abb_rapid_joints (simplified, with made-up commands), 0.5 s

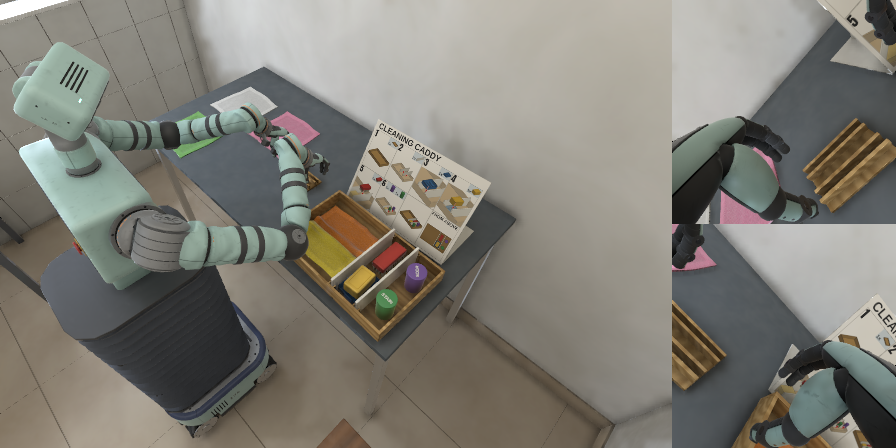R joints 56 29 -42 90 58 -100 83, 581 -97 947, 0 0 -100, 100 0 0, 54, tips 13 6 104, 18 73 105, 3 73 105. L joints 54 22 -37 88 54 -103 80, 583 78 947, 0 0 -100, -100 1 0, 53, tips 13 -7 105, 18 -73 105, 3 -72 106. Torso joints 288. Base. Camera -12 -820 1858, 43 45 -78, 72 -69 0
T_ROB_R: MoveAbsJ [56.0,29.2,-42.2,89.9,58.2,-100.5,83.3], v10, fine, tool0;
T_ROB_R: g_MoveTo 54.0;
T_ROB_R: Set_thumb [12.9,6.1,104.4];
T_ROB_R: Set_index [17.7,72.8,105.4];
T_ROB_R: Set_middle [3.4,72.7,105.4];
T_ROB_L: MoveAbsJ [54.1,22.5,-36.9,87.7,53.5,-103.4,80.1], v10, fine, tool0;
T_ROB_L: g_MoveTo 53.3;
T_ROB_L: Set_thumb [13.1,-6.6,104.8];
T_ROB_L: Set_index [17.8,-72.5,105.5];
T_ROB_L: Set_middle [3.4,-72.5,105.5];
Set_torso [288.4];
Set_base [0.0,0.0,0.0];

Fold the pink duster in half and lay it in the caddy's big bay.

T_ROB_R: MoveAbsJ [55.9,29.4,-42.1,90.2,58.2,-100.6,83.5], v400, fine, tool0;
T_ROB_R: g_MoveTo 53.8;
T_ROB_R: Set_thumb [13.1,6.0,104.5];
T_ROB_R: Set_index [17.6,72.4,105.0];
T_ROB_L: MoveAbsJ [54.1,22.4,-36.9,88.0,53.5,-103.6,80.3], v400, fine, tool0;
T_ROB_L: g_MoveTo 53.6;
T_ROB_L: Set_thumb [12.7,-6.6,104.9];
T_ROB_L: Set_index [17.6,-72.2,105.5];
T_ROB_L: Set_middle [3.4,-72.4,105.4];
Set_base [52.4,145.1,0.3];
